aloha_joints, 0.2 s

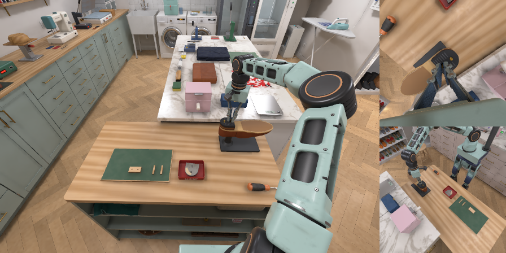R joints 35 62 59 68 -52 76 -134, 647 -66 206, 0 -1 -100, 43 91 -1, 8. Torso joints 445. Base. Camera 2 136 765, 72 1 -69, 2 -100 0
[0.605, 1.083, 1.033, 1.194, -0.908, 1.320, -2.337, 0.06, 0.445, 0.000, 0.000, 0.000]

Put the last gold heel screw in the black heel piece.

[0.610, 1.100, 1.046, 1.197, -0.929, 1.318, -2.327, 0.00, 0.445, 0.000, 0.000, 0.000]
